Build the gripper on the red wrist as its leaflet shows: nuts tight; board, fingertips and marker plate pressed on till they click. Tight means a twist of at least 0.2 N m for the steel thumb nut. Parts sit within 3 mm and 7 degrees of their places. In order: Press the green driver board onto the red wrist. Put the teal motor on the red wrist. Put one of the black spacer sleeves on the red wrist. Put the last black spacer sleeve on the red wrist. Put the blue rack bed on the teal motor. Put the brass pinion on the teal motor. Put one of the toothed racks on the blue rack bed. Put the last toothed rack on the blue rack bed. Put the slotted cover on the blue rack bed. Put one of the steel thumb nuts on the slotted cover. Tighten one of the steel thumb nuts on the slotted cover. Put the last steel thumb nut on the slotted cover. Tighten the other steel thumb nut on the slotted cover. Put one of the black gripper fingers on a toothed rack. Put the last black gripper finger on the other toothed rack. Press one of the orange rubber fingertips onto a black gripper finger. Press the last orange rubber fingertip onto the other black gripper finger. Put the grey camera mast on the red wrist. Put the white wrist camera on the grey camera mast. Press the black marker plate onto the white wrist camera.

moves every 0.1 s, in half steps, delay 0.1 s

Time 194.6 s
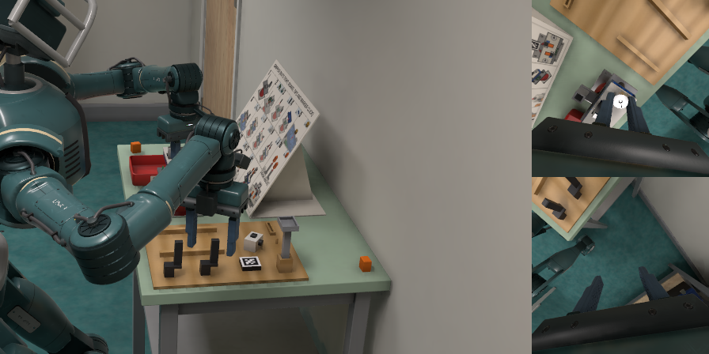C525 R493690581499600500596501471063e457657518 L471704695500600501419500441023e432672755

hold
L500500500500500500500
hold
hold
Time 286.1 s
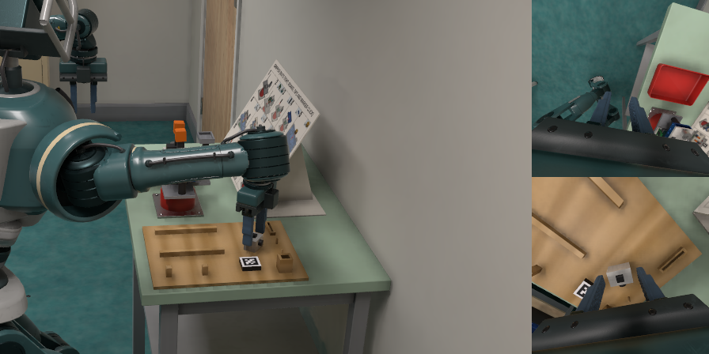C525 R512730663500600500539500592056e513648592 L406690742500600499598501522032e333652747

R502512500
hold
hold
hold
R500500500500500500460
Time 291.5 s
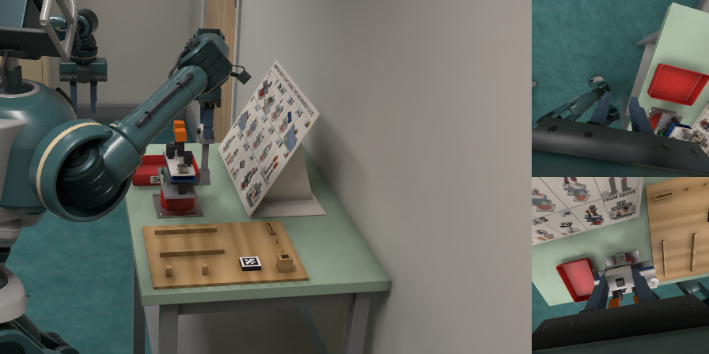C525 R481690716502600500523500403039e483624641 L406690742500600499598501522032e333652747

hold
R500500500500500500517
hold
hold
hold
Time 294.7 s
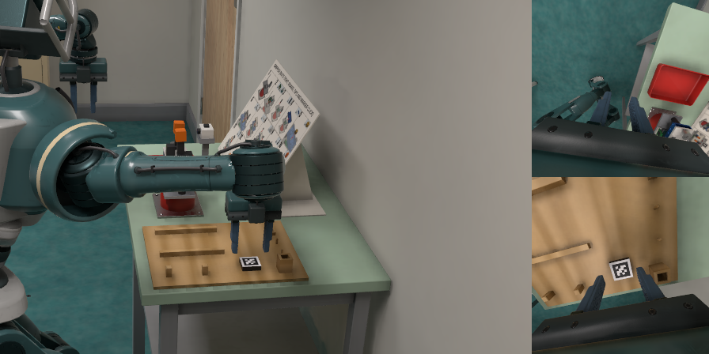C525 R511725643500600500598500521056e511647571 L406690742500600499598501522032e332652747

R504536500500498500500e506532500
R504542498e504522502
R502534498
R500518500
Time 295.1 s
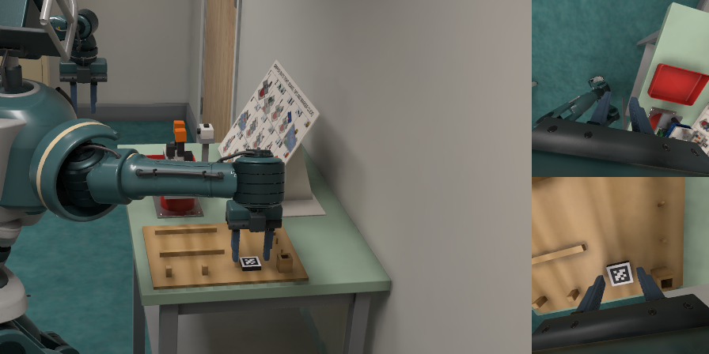C525 R512731643500600500598500522056e511651571 L406690742500600499598501522032e332652747

hold
hold
R500500500502500500460
R500500500502500500460
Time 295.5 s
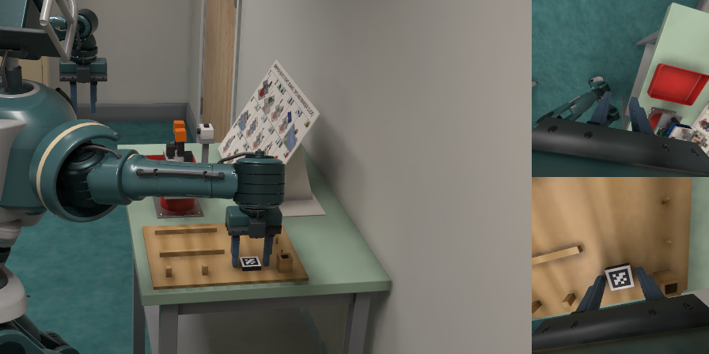C525 R512734643500600500597500522056e512652572 L406690742500600499598501522032e333653747

R500500500500500500460
R500498502500500500460
R500500502500500500490
R500500500500500500490
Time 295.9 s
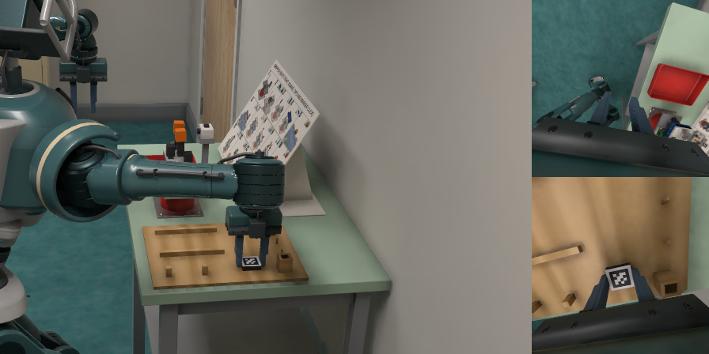C525 R512734643500600500598500522039e512652572 L406690742500600499598501522032e333653747

R500498500500500500490
R498484502500502500500
R496468508500506500500
R488450529500518500500
R479438549498530500500
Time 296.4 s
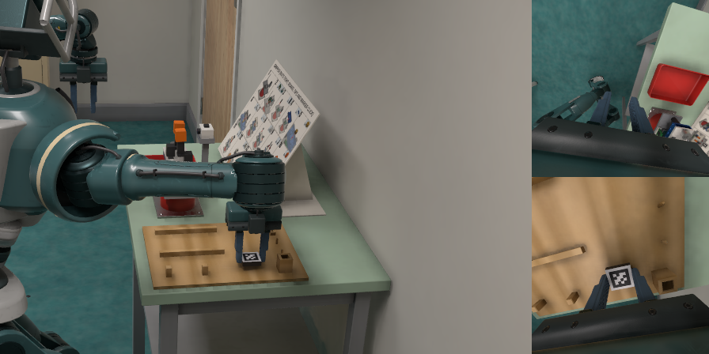C525 R511730644500600501598500520039e511651572 L406690742500600499598501522032e333653747

R474428568498542500500
R468424578500554500500
R465420584500562500500e494450576
R465422584500566502500e486446579
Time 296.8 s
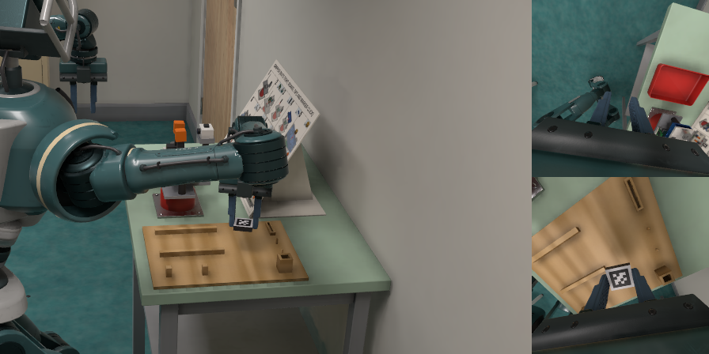C525 R506715658500600500599500489039e512643584 L406690742500600499598501522032e333653747

R465424586500570502500
R465424586500572500500
R465426586500570500500
R465426588502568500500
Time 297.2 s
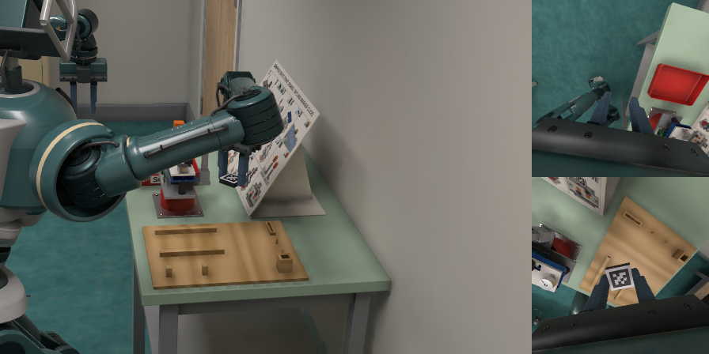C525 R498698677500600500581500441039e508632602 L406690742500600499598501522032e333652747

R465428590502566500500
R463430590500562500500
R461436592500554500500
R463444594500546500500
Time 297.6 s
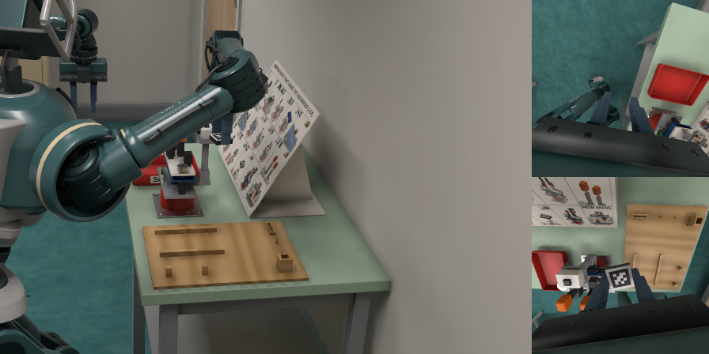C525 R490682696500600500542500409039e498624621 L406690742500600499598501522032e333652747

R469470582500526500500
R474500566502510500500
R486524537
R497534512
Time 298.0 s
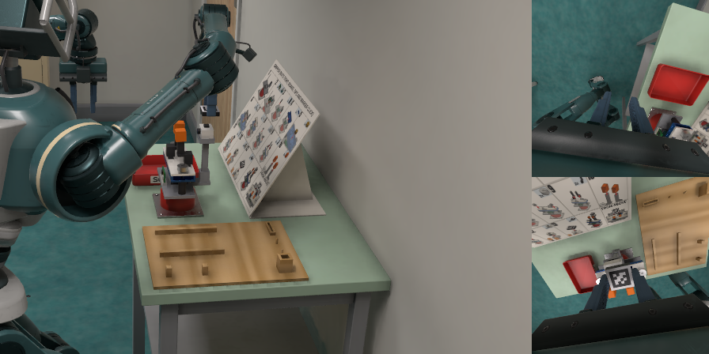C525 R482675714500600500521500402039e486624638 L406690742500600499598501522032e333652747

R502524502
hold
hold
hold
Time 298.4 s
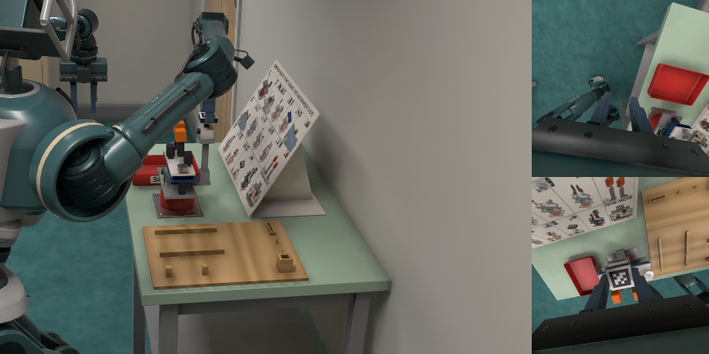C525 R482680716500600501521501402039e486627640 L406690742500600499598501522032e333652747

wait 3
R500502500500498498500
R498506500
R496510500498496498500
R496512500
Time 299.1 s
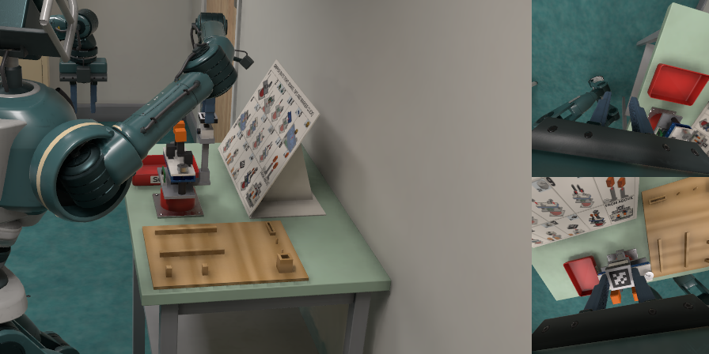C525 R482681716501600501522500402039e486627640 L406690742500600499598501522032e333652747

R498510500
R500510500500498500500
R500510500
R500510500
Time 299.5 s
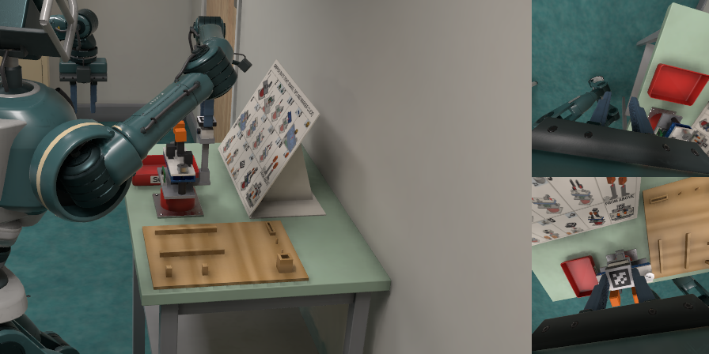C525 R481683716501600500524500403039e486627640 L406690742500600499598501522032e333652747

R500510500
R500512500
R500510500
hold
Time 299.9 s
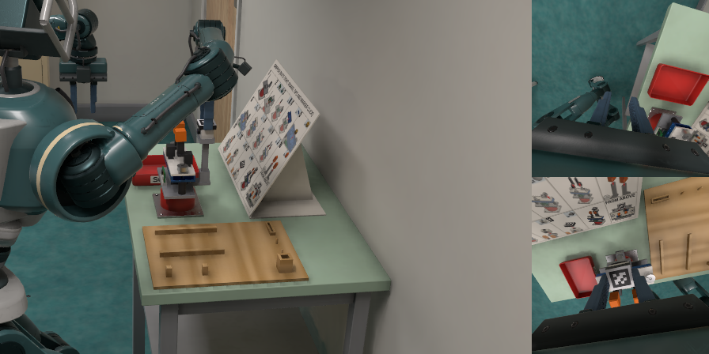C525 R481685716501600500524500403039e487628640 L406690742500600499598501522032e333652747

R500506500
R500504500
R500502500
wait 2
R498502498500500500515
R500502498500500500509
R500500500
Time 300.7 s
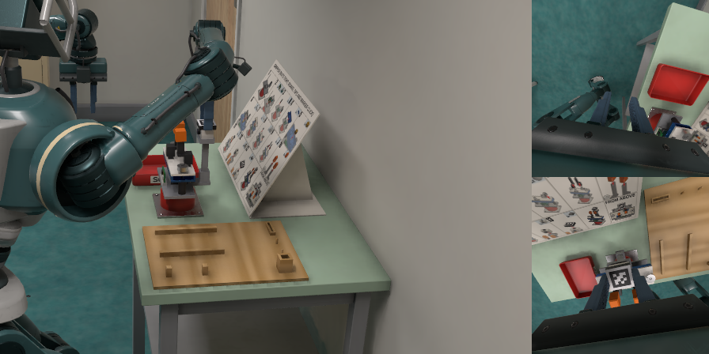C525 R481685716501600500524500403042e487628640 L406690742500600499598501522032e333653747

hold
R500488498e494488498
R504470492
R510464465
